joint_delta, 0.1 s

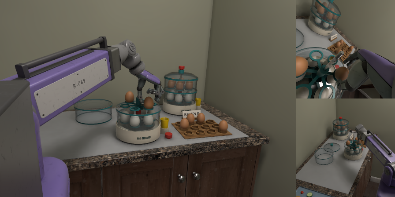R joints 40 101 40 -26 -74 46, 464 -441 184, 0 0 -100, 9 -100 0, 53, tips 15 13 122, 24 81 123, 6 81 123, -8 31 77, -18 32 68. Torso joints 698. Base. Camera -388 -167 440, 92 -29 -27, -29 -96 3

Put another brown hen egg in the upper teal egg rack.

R500531508504472485501t500500500i500500500m500500500r500500501l500500503
